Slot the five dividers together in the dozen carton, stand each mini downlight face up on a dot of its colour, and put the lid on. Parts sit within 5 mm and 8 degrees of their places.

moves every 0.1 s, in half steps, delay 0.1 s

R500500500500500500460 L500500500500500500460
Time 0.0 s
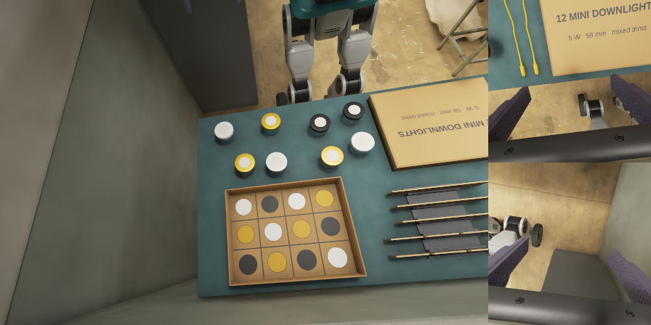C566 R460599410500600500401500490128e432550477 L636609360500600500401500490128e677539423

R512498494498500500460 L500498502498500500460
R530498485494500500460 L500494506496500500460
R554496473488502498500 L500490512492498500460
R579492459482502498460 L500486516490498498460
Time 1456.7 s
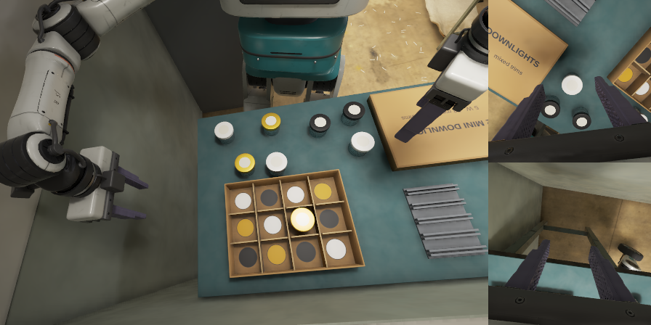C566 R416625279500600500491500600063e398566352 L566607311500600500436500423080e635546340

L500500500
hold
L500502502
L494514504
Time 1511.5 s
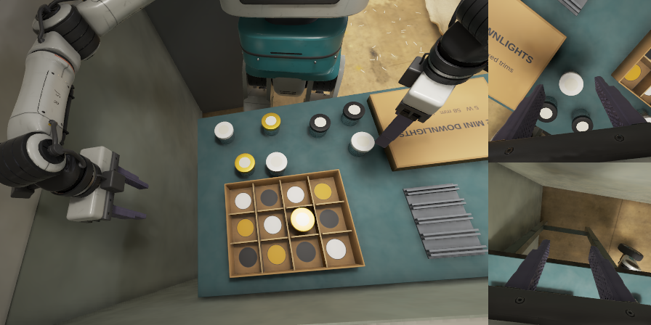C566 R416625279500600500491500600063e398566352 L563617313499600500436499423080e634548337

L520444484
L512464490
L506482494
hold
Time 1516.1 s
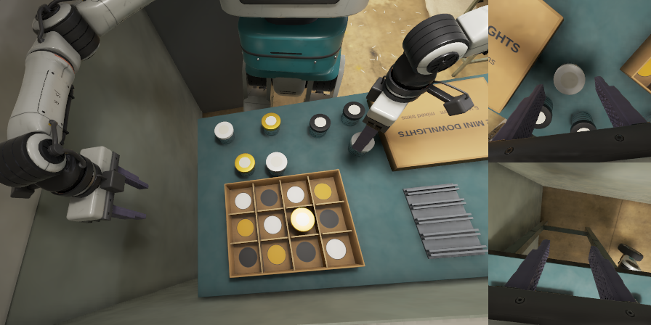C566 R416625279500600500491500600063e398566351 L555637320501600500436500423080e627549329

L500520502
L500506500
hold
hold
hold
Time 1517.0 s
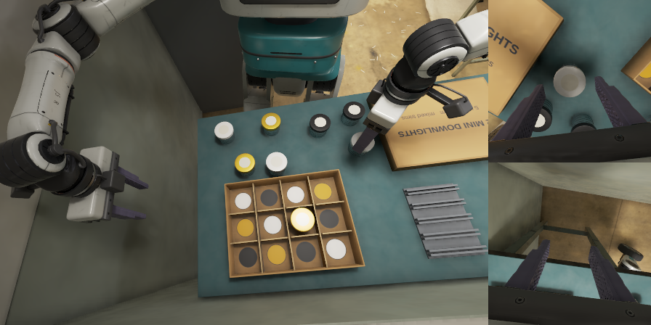C566 R416625279500600500491500600063e398566351 L556636318500600500436500423080e628550329

L528414476e525482538
L532406473e521482536
L530412477e514486528
L526426480
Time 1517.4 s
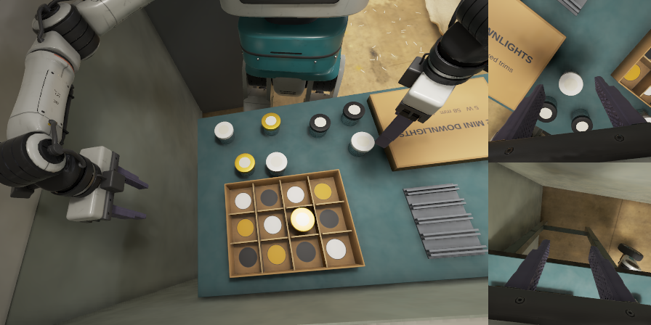C566 R416625279500600500491500600063e398566352 L563617313499600500436499423080e633548337

L520444484
L512464490
L506482496
hold
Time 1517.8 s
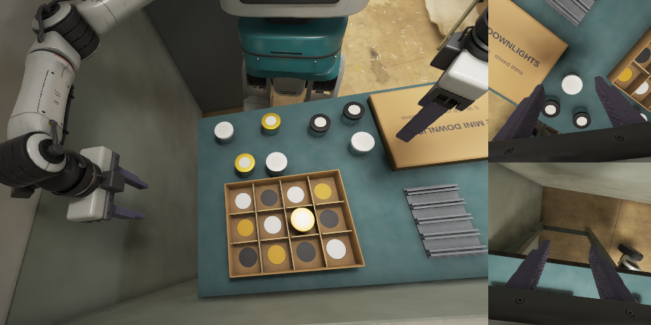C566 R416625279500600500491500600063e398566352 L566606310500600500436500423080e635546340

hold
hold
L494516504
L486534510
L478554518
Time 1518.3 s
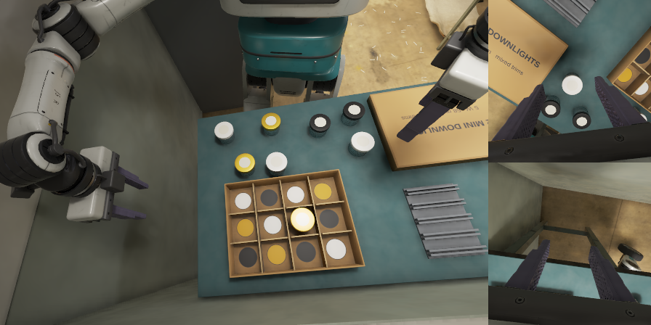C566 R416625279500600500491500600063e398566352 L566607311500600500436500423080e635546340

L470570525
L466584529e480502472
L464592529e473502464
L470586525e471510462
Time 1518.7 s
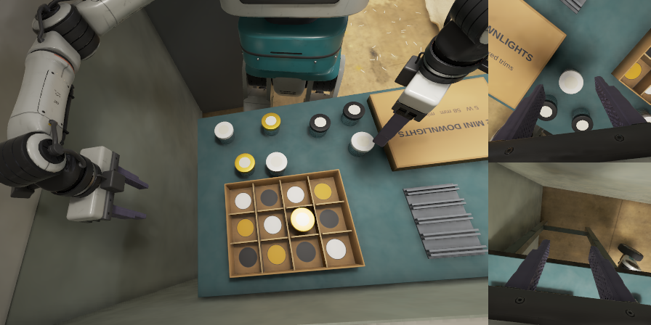C566 R416625279500600500491500600063e398566352 L560622316500600500436500423080e632547335

L480574518e477514468
L488556510
L494538506
L498520502
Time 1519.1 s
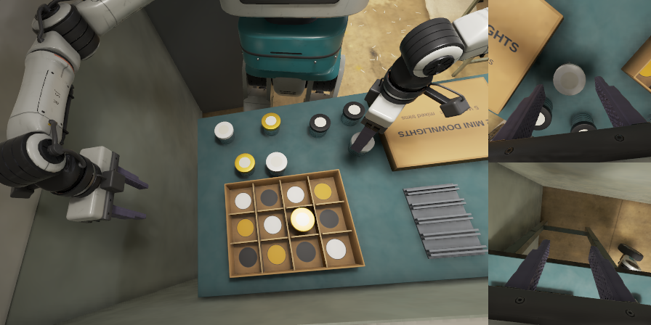C566 R416625279500600500491500600063e398566351 L555638320500600500436500423080e626549328

hold
L500500500500498500500
hold
hold
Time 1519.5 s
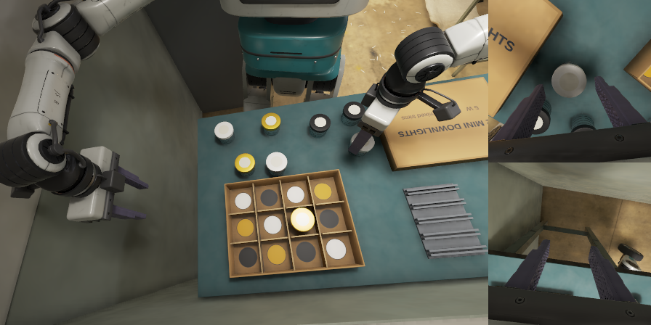C566 R416625279500600500491500600063e398566352 L555641320500600500437500423080e626550327

L506484496
L512466490
L518446484
L524430480
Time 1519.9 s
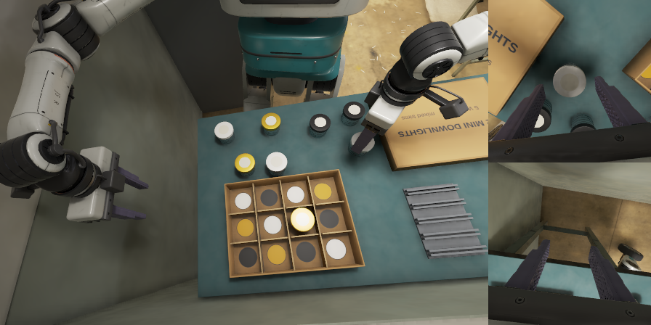C566 R416625279500600500491500600063e398566352 L556637319500600500437500423080e628550329

L528414476
L532406473e521484536
L530412477e515482530
L526426480
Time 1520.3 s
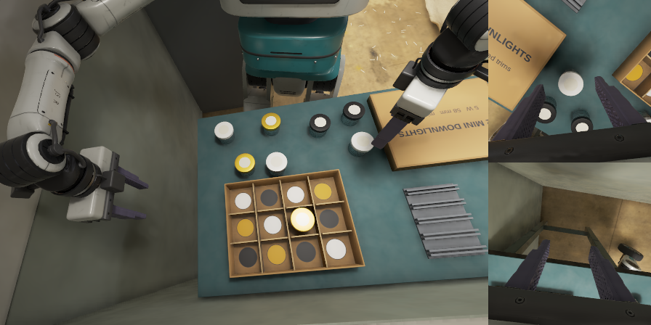C566 R416625279500600500491500600063e398566352 L562619314500600500437500423080e633548337

L518446484
L512464490
L506482496
hold
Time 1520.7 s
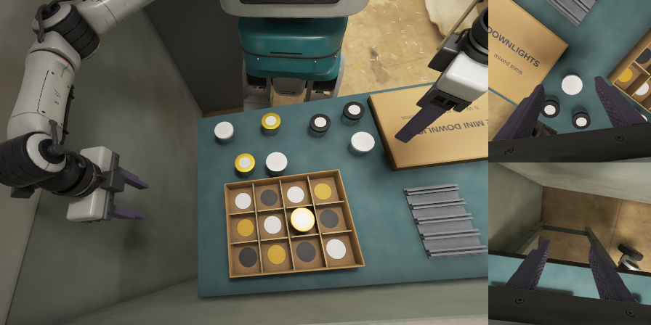C566 R416625279500600500491500600063e398566352 L566606311500600500437500423080e635546340

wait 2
L500500500
L496508502
L490522506
L484542514
